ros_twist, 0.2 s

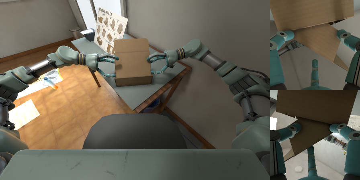R 551 -101 129, -1 91 -42, -96 11 26, 70, tips 0 -44 147, 37 24 146, -40 9 145. L 533 121 139, 15 -92 -36, 92 26 -28, 101, tips 0 60 146, 49 -31 147, -50 -29 147. Base. Head 0 54. Camera 98 0 486, 59 0 -81, 0 -100 0

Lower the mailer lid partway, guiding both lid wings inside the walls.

right_twist: {linear: {x: 0.000, y: 0.000, z: 0.000}, angular: {x: 0.00, y: 0.00, z: 0.00}}
right_gripper: {position: 0.081}
right_thumb: {thumb_x: 0.000, thumb_y: 0.000, thumb_z: 0.000}
right_index: {index_x: 0.000, index_y: 0.000, index_z: 0.000}
right_middle: {middle_x: 0.002, middle_y: 0.016, middle_z: 0.003}
left_twist: {linear: {x: -0.002, y: -0.001, z: -0.002}, angular: {x: -0.13, y: 0.39, z: 0.08}}
left_gripper: {position: 0.109}
left_thumb: {thumb_x: 0.000, thumb_y: -0.007, thumb_z: 0.003}
left_index: {index_x: 0.005, index_y: -0.001, index_z: -0.002}
left_middle: {middle_x: 0.000, middle_y: 0.000, middle_z: 0.000}
cmd_vel: {linear: {x: 0.000, y: 0.000}, angular: {z: 0.00}}
head: {pan: 0.00, tilt: 0.00}
